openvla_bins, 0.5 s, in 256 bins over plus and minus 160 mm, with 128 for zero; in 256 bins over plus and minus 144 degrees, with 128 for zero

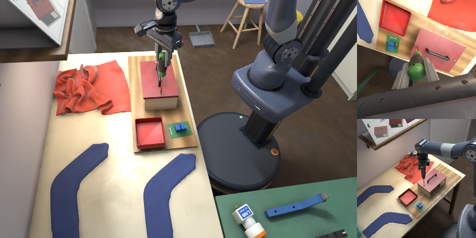R -53 -204 854, -9 60 80, -74 -58 35, 32. Base. Camera 843, 8 -60 -80

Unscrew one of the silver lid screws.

130 126 130 133 96 85 2 128 128 128
